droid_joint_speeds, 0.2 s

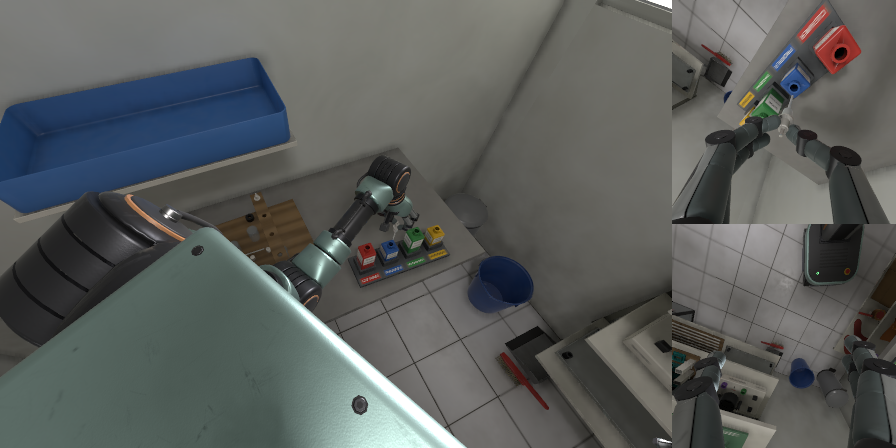R joints -6 77 124 76 -92 -57, 375 -404 368, 0 0 -100, 0 100 0, 126, tips 0 -75 146, 12 74 147, -12 74 147. L joints 18 0 89 5 -90 -77, 578 210 217, 29 -10 -95, -19 97 -16, 11, tips 0 10 145, 12 -11 145, -12 -23 147. Torso joints 925. Base. Head 40 55. Camera 109 44 875, 44 37 -82, 64 -77 0

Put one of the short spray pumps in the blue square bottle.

[0.02, -0.03, 0.00, -0.02, -0.03, -0.01, 0.00, 0.000, 0.000, 0.000, 0.000, 0.000, 0.000, 0.000, 0.000, 0.000, 0.20, 0.06, -0.29, 0.14, -0.21, 0.04, 1.00, 0.000, 0.000, 0.000, 0.000, 0.000, 0.000, 0.000, 0.000, 0.000, 0.000, 0.000, 0.000, 0.00, 0.00, 0.00]
